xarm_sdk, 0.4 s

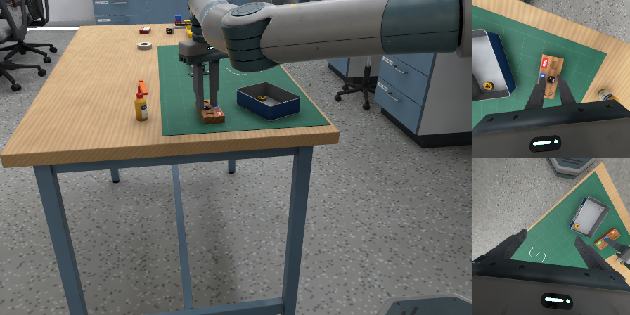R 713 -115 216, 0 0 -100, 0 100 0, 128. L 759 196 35, -1 0 -100, 26 97 0, 31. Camera 24 980 469, 55 -68 -49, -77 -63 1
right.set_servo_cartesian([712.8, -114.7, 215.5, -179.9, -0.1, 180.0])
right.set_gripper_position(850)
left.set_servo_cartesian([758.9, 195.6, 35.0, 179.9, -0.3, 165.1])
left.set_gripper_position(203)

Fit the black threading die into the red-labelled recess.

right.set_servo_cartesian([712.7, -114.8, 215.6, -179.9, -0.1, 180.0])
left.set_servo_cartesian([759.2, 195.7, 31.0, 179.9, -0.3, 165.1])
left.set_gripper_position(3)
